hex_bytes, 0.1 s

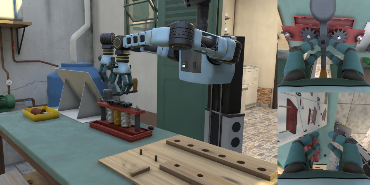R -167 144 1420, 0 100 -1, 73 0 68, 20, tips 19 -18 131, 19 18 131, -19 18 131, -19 -18 131. L -78 175 1174, -3 100 -4, -71 0 71, 24, tips 18 19 130, 19 -21 130, -19 -13 131, -19 12 130. Base. Camera 363, 0 15 99, 100 0 0

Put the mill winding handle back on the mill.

800800800800800800D048008008008008008008008008008008008007FC808839800800800EB380B8058148008017F3800800800800800800800800800
